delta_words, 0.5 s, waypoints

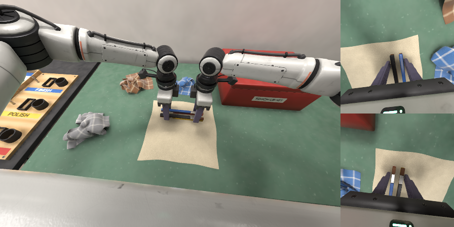R 119 448 315, 0 100 0, -12 0 -99, 51. L -13 450 329, 0 100 0, 12 0 99, 51. Base. Head 6 54. Camera 1269, 0 81 58, 100 0 0

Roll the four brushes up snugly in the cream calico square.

R down 4 near 2 tipaway 0 close 6 L right 1 down 4 near 1 tipaway 0 close 6 B500500500
